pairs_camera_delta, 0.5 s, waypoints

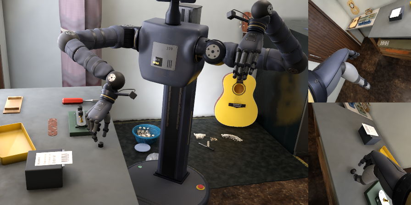R -206 129 1412, -6 91 40, -57 30 -76, 18, tips 15 23 124, 15 70 125, 6 43 74, -10 40 66, -22 39 60. L 301 -109 1280, -6 91 40, 45 -33 83, 96, tips 15 12 123, 21 -106 124, 4 -106 125, -13 -107 122, -28 -104 102. Camera 740, 6 -91 -40

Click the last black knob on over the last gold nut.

R: position x=+1 y=+26 z=+11 grip=-1 thumb thumb_x=+0 thumb_y=+0 thumb_z=+0 index index_x=+0 index_y=+0 index_z=+0 middle middle_x=+0 middle_y=+0 middle_z=+0 ring ring_x=+0 ring_y=+0 ring_z=+0 little little_x=+0 little_y=+0 little_z=+0 | L: position x=+0 y=+0 z=+0
